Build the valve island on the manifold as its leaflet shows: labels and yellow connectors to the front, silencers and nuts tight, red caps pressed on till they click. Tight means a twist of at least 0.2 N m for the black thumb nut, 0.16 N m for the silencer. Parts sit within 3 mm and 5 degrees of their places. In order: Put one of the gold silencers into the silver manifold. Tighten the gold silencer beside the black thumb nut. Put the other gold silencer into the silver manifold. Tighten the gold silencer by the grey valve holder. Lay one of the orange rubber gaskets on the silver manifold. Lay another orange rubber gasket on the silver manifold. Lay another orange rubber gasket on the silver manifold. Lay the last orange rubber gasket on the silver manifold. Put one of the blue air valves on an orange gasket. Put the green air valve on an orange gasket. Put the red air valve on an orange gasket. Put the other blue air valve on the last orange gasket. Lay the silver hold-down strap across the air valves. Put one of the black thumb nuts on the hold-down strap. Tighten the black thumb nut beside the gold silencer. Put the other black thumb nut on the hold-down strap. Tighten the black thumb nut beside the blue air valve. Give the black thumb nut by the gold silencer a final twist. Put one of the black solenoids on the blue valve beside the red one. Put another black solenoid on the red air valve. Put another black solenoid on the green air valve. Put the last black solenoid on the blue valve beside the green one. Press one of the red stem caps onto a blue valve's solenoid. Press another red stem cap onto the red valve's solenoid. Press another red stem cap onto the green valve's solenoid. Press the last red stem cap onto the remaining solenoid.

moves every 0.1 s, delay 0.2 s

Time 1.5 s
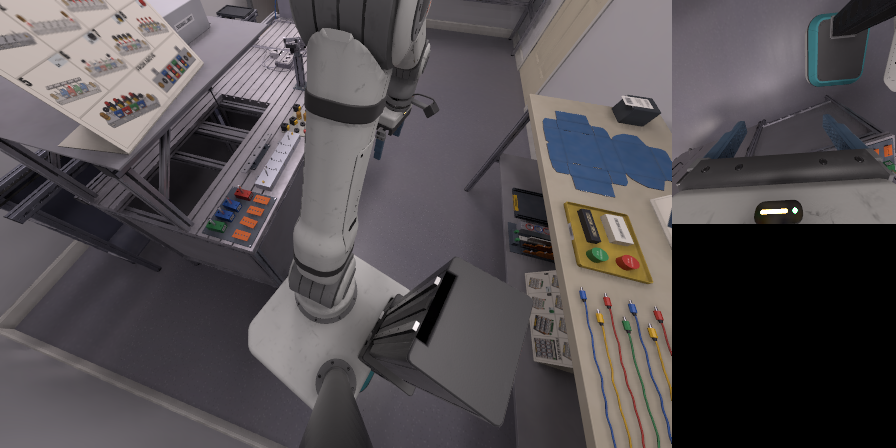C561 R539621384501600500443500418110e505516311

hold
B500500497
B500500491
B500500479
B500500466
R501500500 B500500452
B500500440
R501500500 B500500428
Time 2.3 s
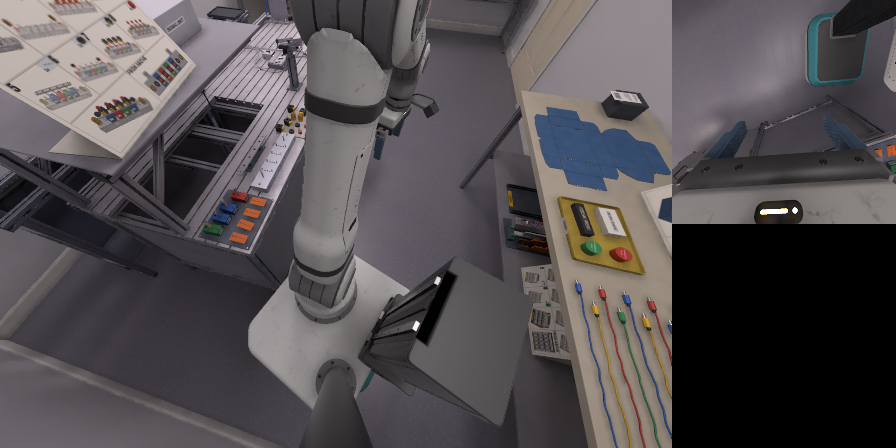C561 R539621384501600500443500418110e504516311

B501500417
B501501408
R501500500 B501501399
R501500499 B500501390
R500500499500501500500 B500501382
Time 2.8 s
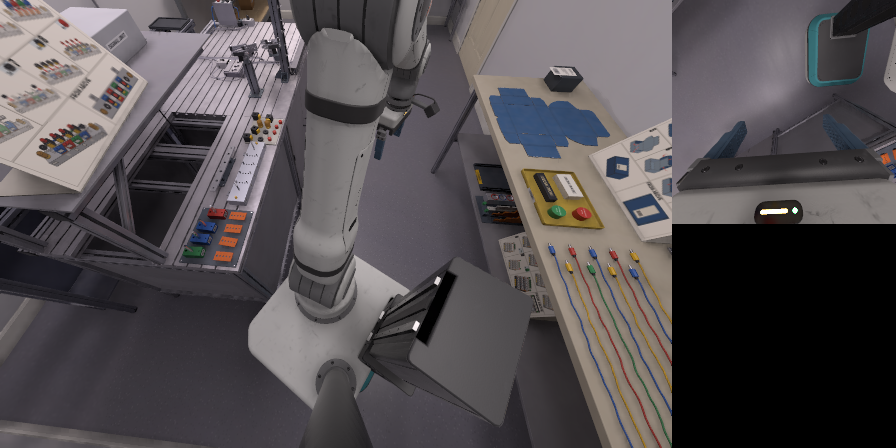C561 R539621384501600500443500418110e505516311

B500502379
B500503377
B500503376
R501501501 B500504378
B501504380
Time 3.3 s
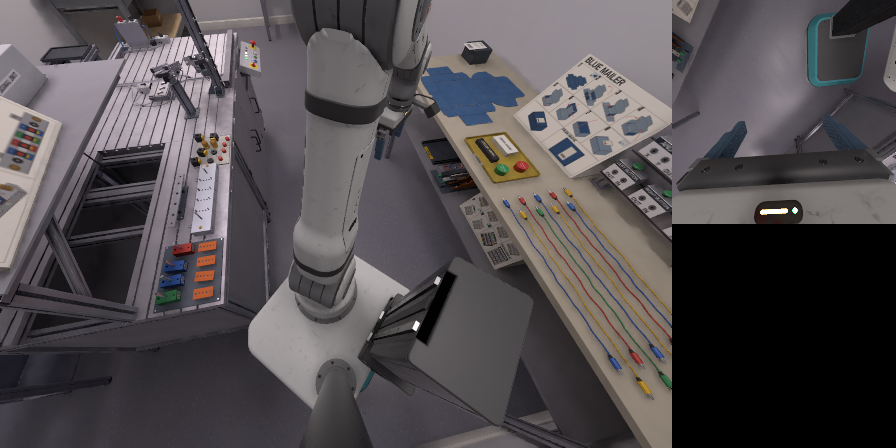C561 R539621384501600500443500418110e505516311

B502503383
B501506392
R499500499 B499508406
R500497496 B501505420
B503505428
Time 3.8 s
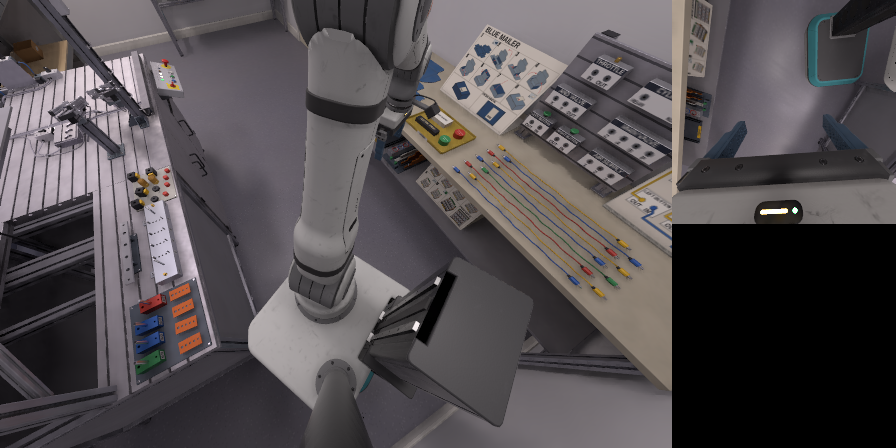C561 R539621384500600500443500418110e504516311

B500509446
R500497494 B502508457
R498500501500499500500 B503507467
R498502504 B504508479
B507509484
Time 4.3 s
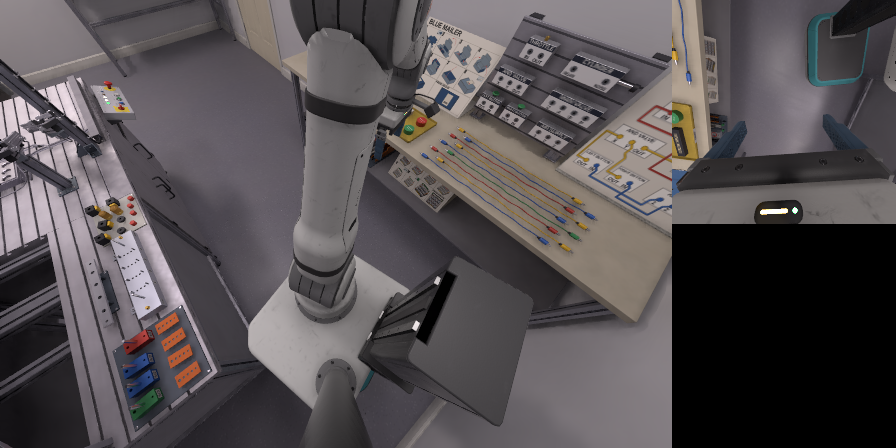C561 R539621384500600500443500418110e504516311

B513508480
B521508471
B529507457
B536506441
B542504427
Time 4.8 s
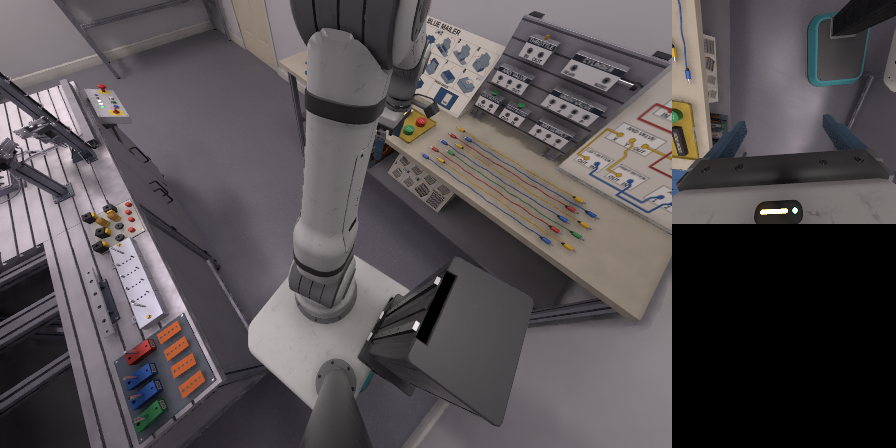C561 R539621384500600500443500418110e506516310

B548503416
R501500500 B553501406
R501500500 B557499401
B558499399
B558498398
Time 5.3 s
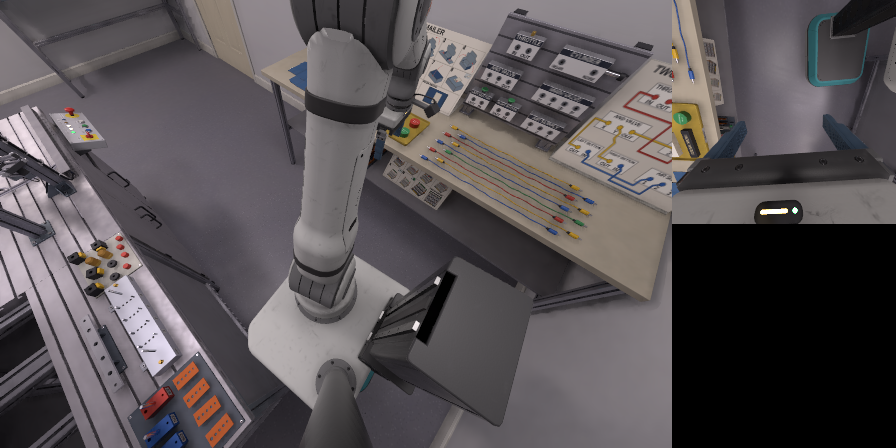C561 R539621384500600500443500418110e506516309

B558495399
B555495404
B549496411
B546493419
B540492432
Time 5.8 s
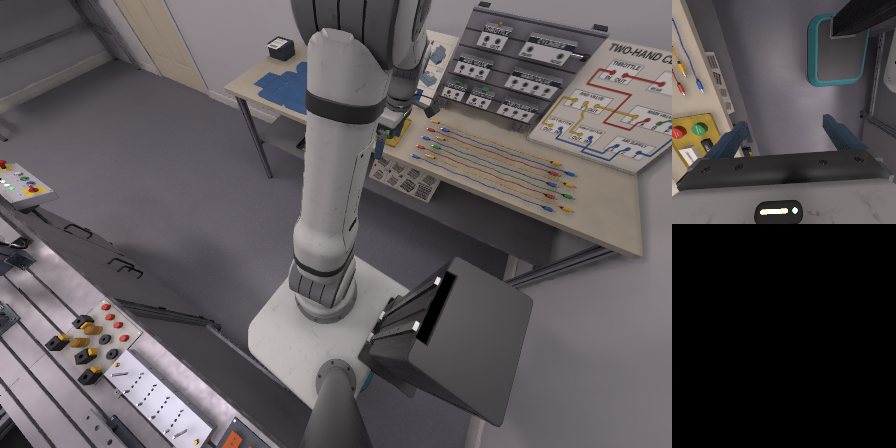C561 R539621384501600500443500418110e506516309

B531493444
R501498497 B523492459
B514490483
R499502503
B501489506
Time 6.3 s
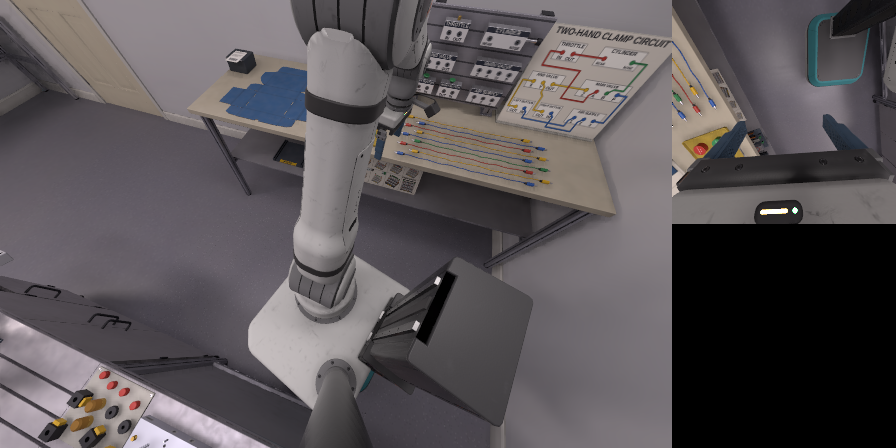C561 R539620384500600500443500418110e505516311

R501499498 B501489514
B501489526
B501489538
B501489548
R500500500 B501489558
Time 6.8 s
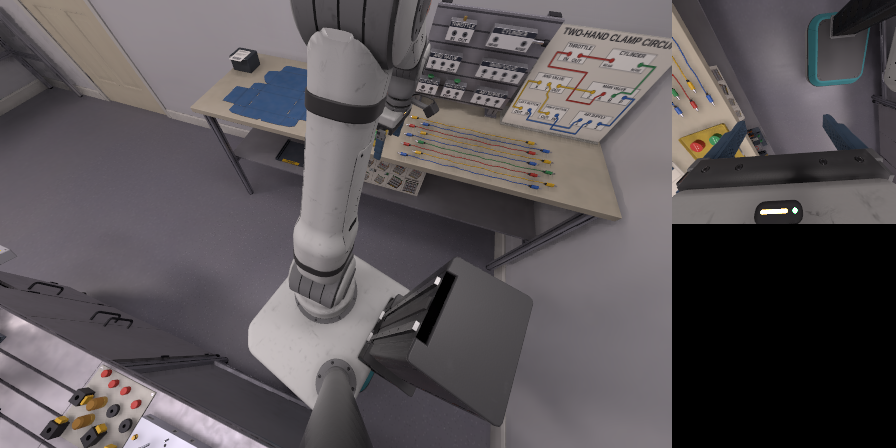C561 R539621384500600500443500418110e505516311

B502489570
R498500500 B502488579
R501500500 B502488588
B503488598
B502486605
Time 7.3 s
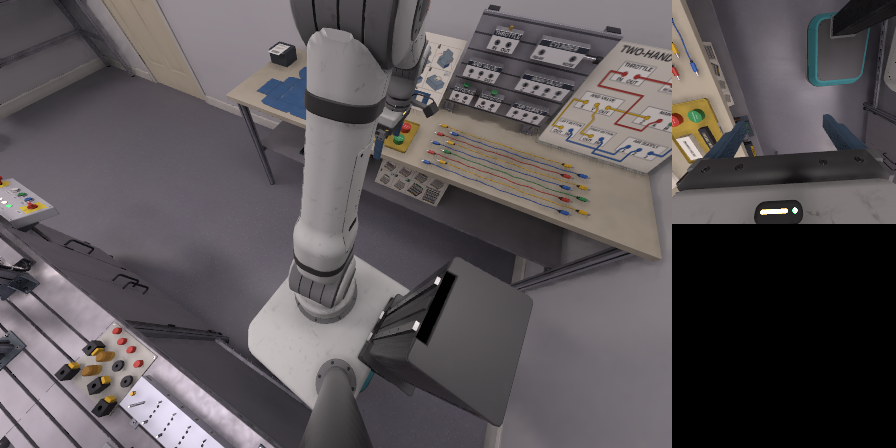C561 R538621384500600500443500418110e504516311

R501500500500499500500 B502486609
B502487614
R496499500 B500485617
B497482615
B501488602
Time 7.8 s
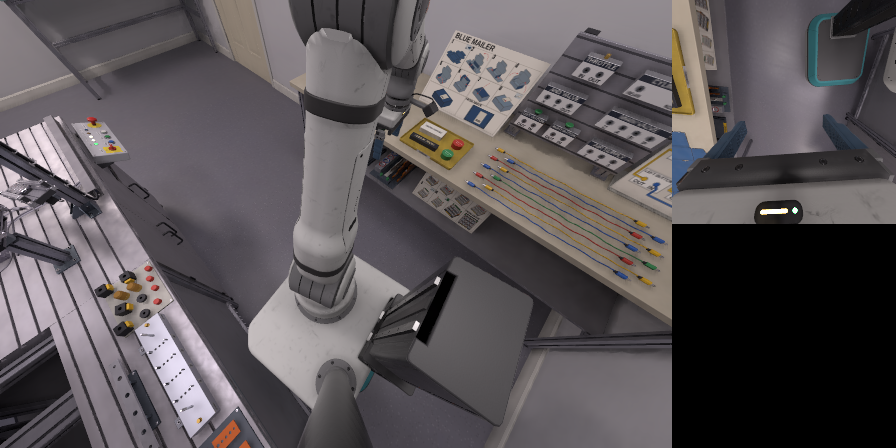C561 R539620384501600500444501417110e507516311

B502489603
B499483597
B499485595
B500488592
B496484585
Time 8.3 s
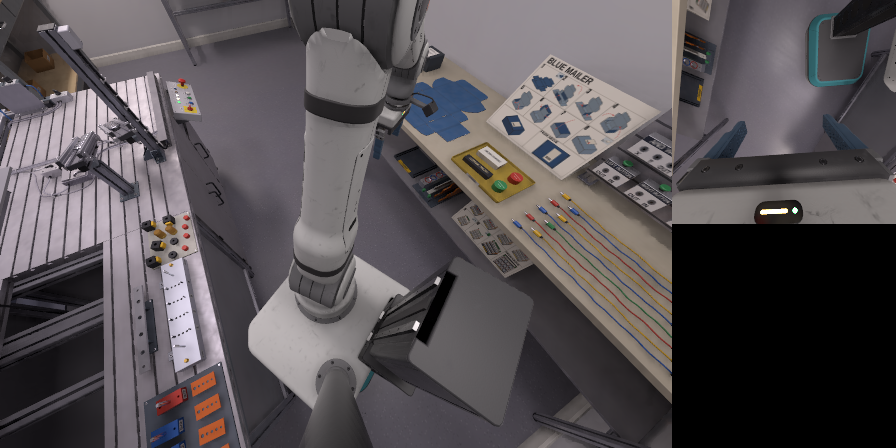C561 R537621384500600500444500417110e503516310

B494483570
R508502500500501501500 B496489550
B497489548
B497486538
B499488531
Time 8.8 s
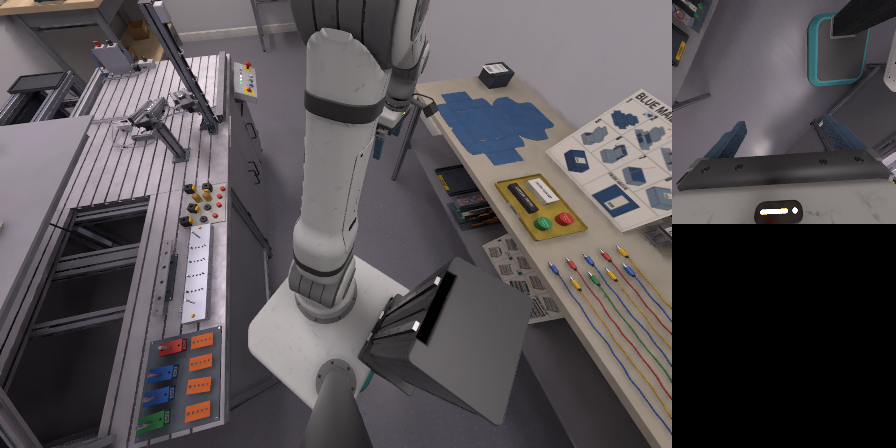C561 R538621384500600500444500417110e504516311

B499488524
B499487515
R504501500
hold
hold
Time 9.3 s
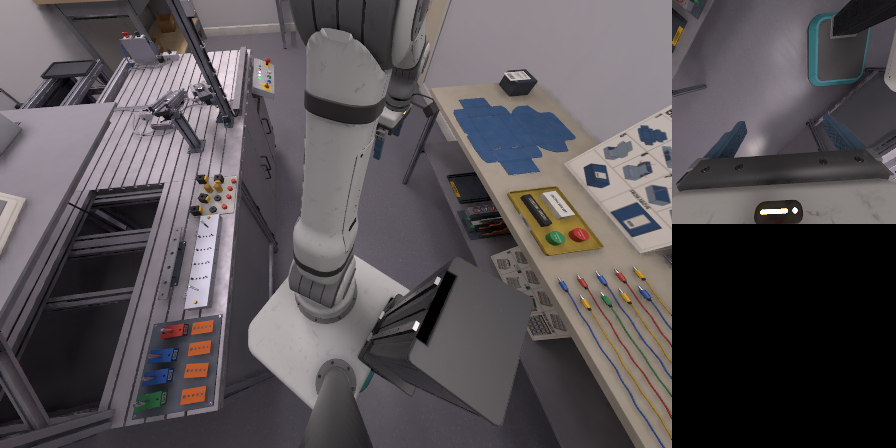C561 R538621384501600500444501417110e505516311

hold
hold
hold
hold
hold
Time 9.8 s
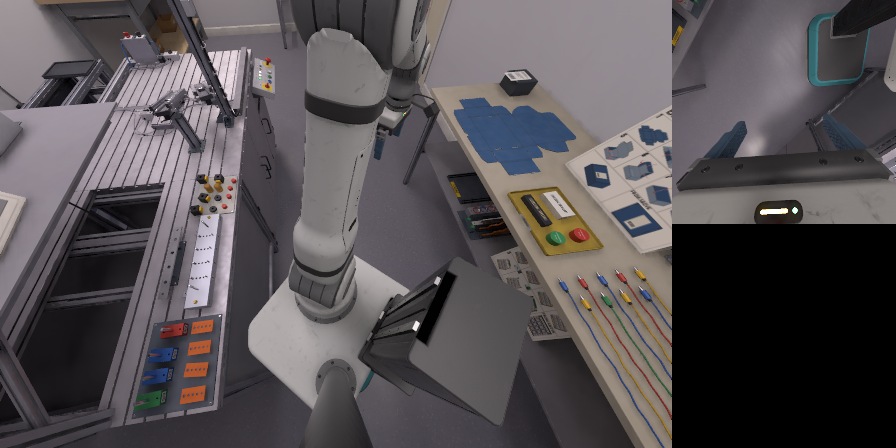C561 R539621384500600500444500417110e505516311

hold
R499499500 B500500500
R497494500
R492490500500500500460
R477493501500500500460
R461501502500500500460
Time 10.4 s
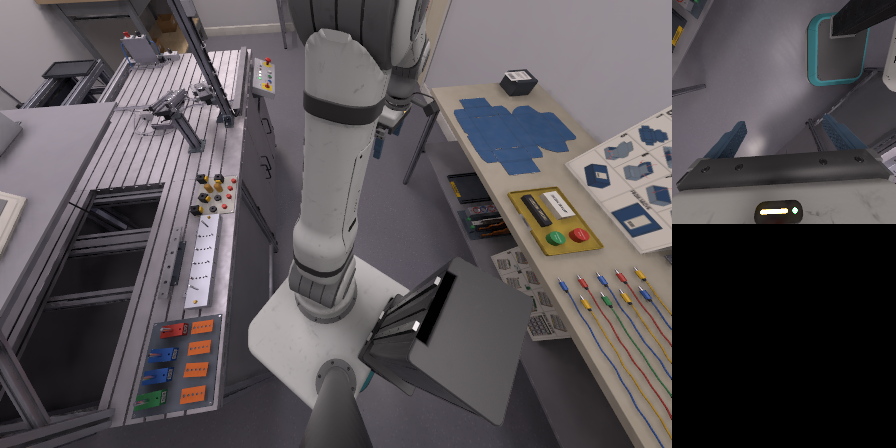C561 R538619384500600500443500417110e504516310

R451509502500500500460
R447513501500501500460
R446515501500501501460
R446516502500500501460
R445516502500500501460
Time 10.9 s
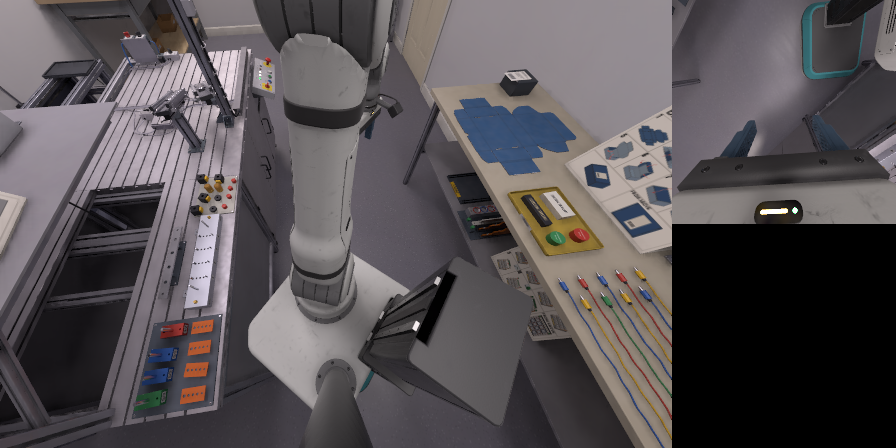C561 R515622385501600500443501418076e498515308

R445516502
R445516501500501500500
R446516502
R446516502
R446516502
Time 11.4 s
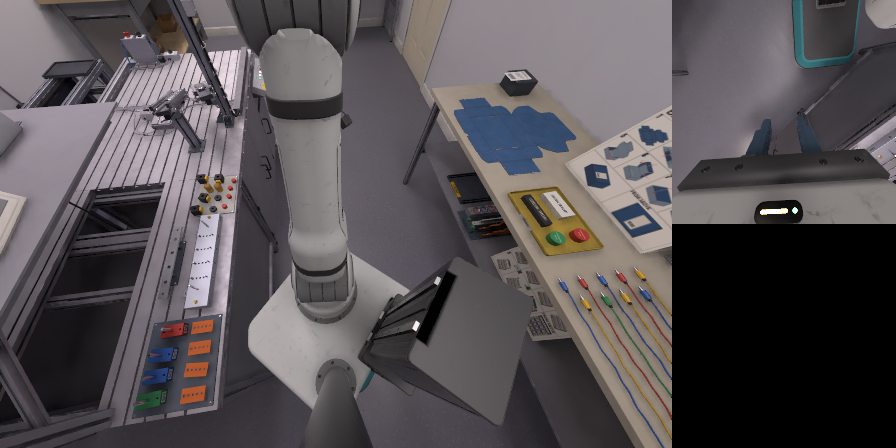C561 R487631386501600500442501418032e491516311

R445516502
R445517503500501501500
R445517503
R446516502
R446516502
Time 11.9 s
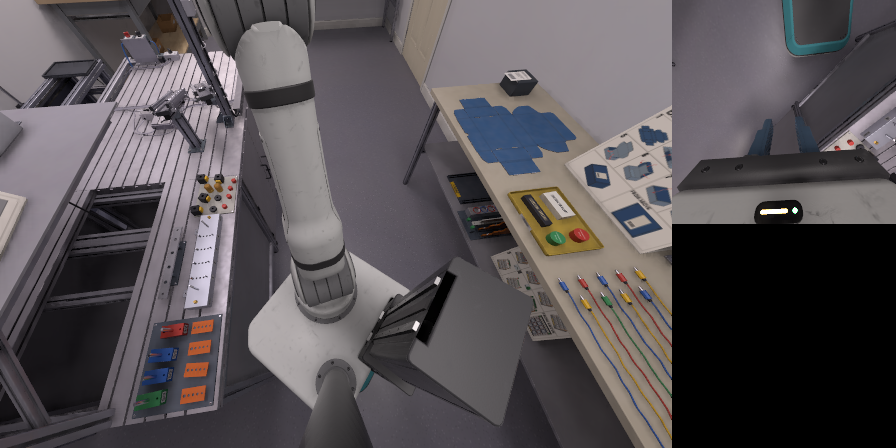C561 R458639387501600500442501419032e481519320

R445516502
R445517503
R445516503500501501500
R446516503
R446516502
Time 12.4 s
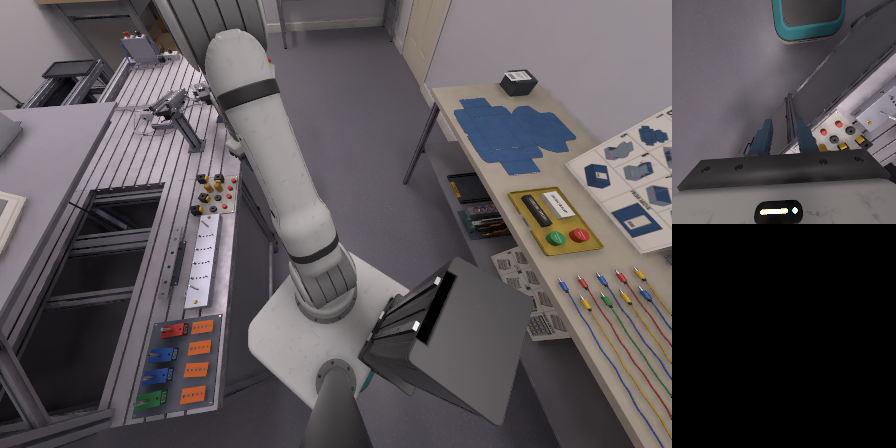C561 R429648388501600500441501419032e466526328

R446517502
R445517502
R446518503500501501500
R449519503
R457519502
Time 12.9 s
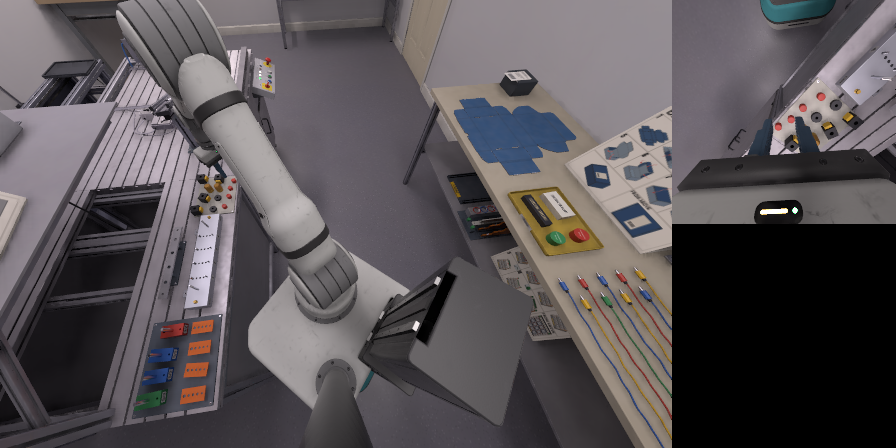C561 R400656389501600500441501419032e449537335

R467518501
R480514501
R491510501
R497506500
R499503500
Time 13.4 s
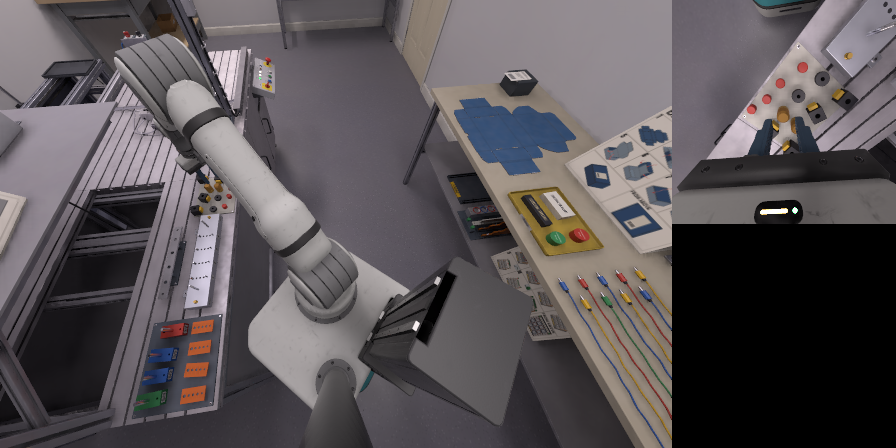C561 R383665390500600500440500420032e436550338

R500501500
hold
hold
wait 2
R499509503
R497519506
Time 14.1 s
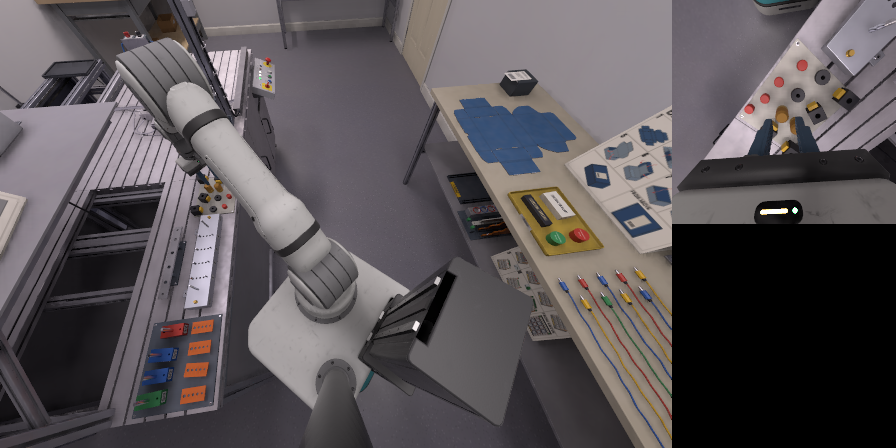C561 R382666390500600500440500420032e435551339

R498526506
R498526504
R500521501
R500515500
R500509500
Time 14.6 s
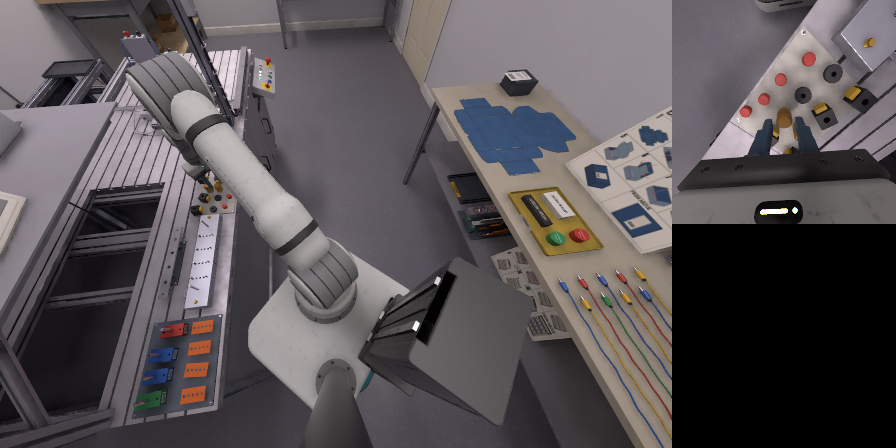C561 R382676392500600500440500420032e432558342

R500505500
R500502500
hold
R500499500500500500468
R500499500
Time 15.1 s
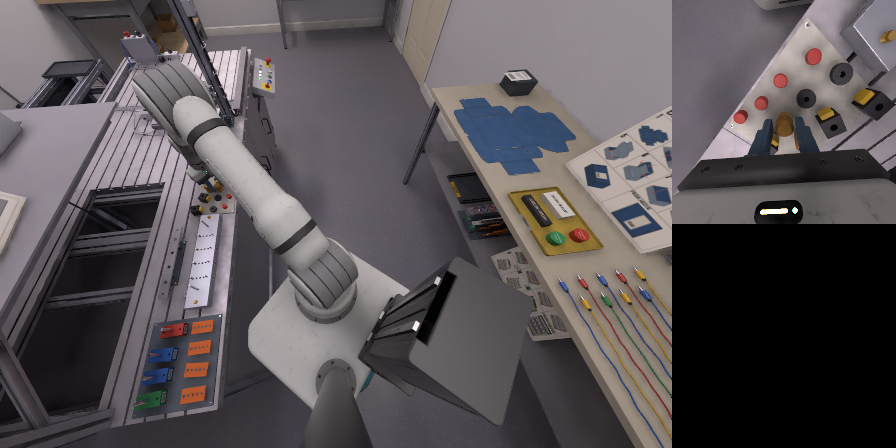C561 R381681393500600500440500420032e431561344

hold
hold
hold
hold
R501492498500499500500
R501485495500497500500
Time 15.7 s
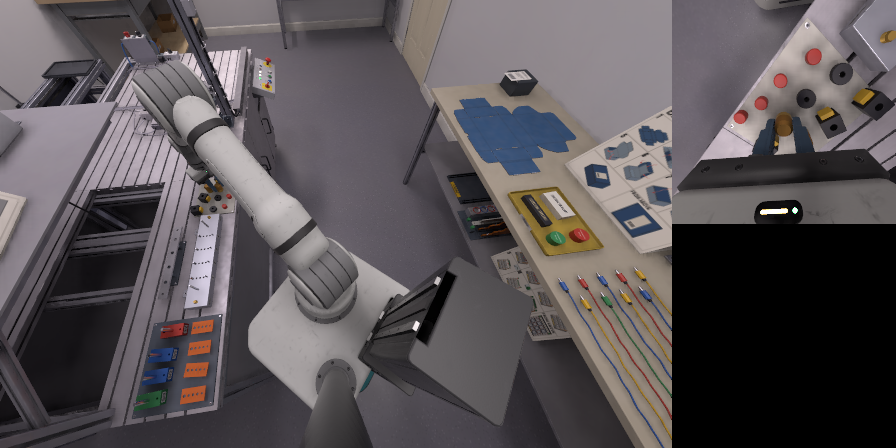C561 R381681393500600500440500420024e431560344

R501481486500492500500
R501484477500486500500
R502487473500483500500
R502490472500483500500
R502492471500483500500
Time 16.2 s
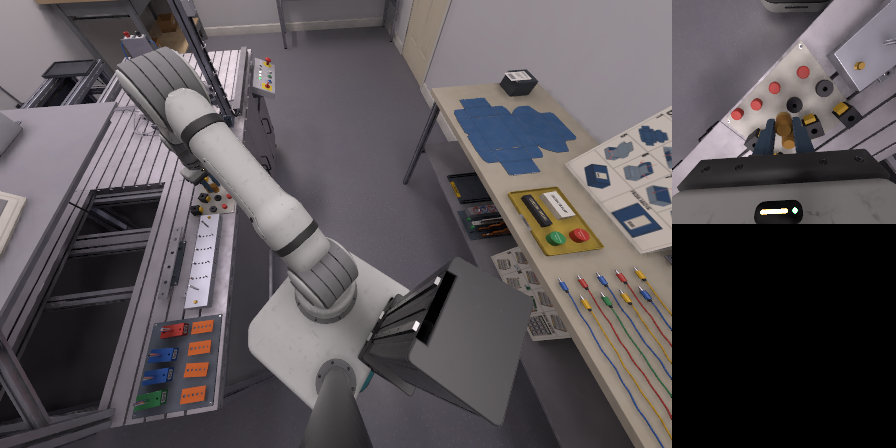C561 R382674386500600500453500412024e432554339

R502492471500482500500
R502492471500482500500
R502493472499483499500
R502494472499483499500
R502496472500483500500
